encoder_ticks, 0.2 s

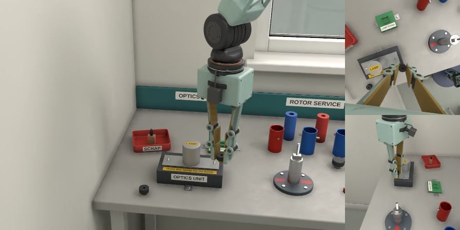R joints 44 43 104 0 34 -107, 581 -534 109, -1 2 -100, -89 45 2, 25. Torso joints 164. Base. Camera 572 499 745, 12 -88 -46, -99 -14 0
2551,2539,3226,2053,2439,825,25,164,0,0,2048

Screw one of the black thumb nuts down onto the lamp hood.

2556,2560,3187,2049,2444,823,19,164,0,0,2048
